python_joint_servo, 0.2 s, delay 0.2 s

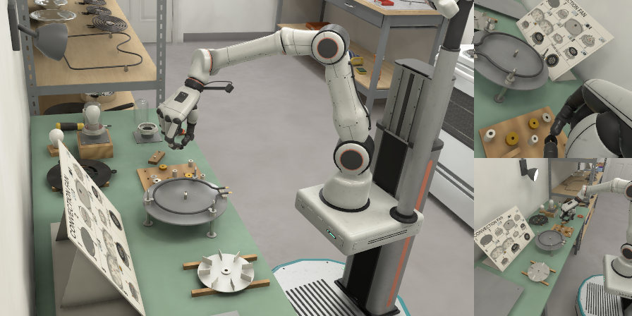R joints 47 15 98 24 73 -115, 539 -295 103, 5 3 -100, 89 46 6, 5, tips 25 47 155, 25 83 157, 9 65 89, -14 61 79, -31 59 72. Torso joints 385. Base. Camera 1146 1112 919, -44 -76 -48, -88 47 8
arm.servo_j([0.818, 0.269, 1.716, 0.424, 1.281, -2.006])
arm.gripper.move(0.005)
arm.move_thumb(0.025, 0.047, 0.155)
arm.move_index(0.025, 0.083, 0.157)
arm.move_middle(0.009, 0.065, 0.089)
arm.move_ring(-0.014, 0.061, 0.079)
arm.move_little(-0.031, 0.059, 0.072)
torso.move(0.385)
base.move(0.000, 0.000, 0.000)

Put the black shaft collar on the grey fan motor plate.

arm.servo_j([0.647, 0.140, 1.801, 0.432, 1.160, -1.765])
arm.gripper.move(0.000)
arm.move_thumb(0.025, 0.054, 0.152)
arm.move_index(0.027, 0.075, 0.154)
arm.move_ring(-0.014, 0.062, 0.079)
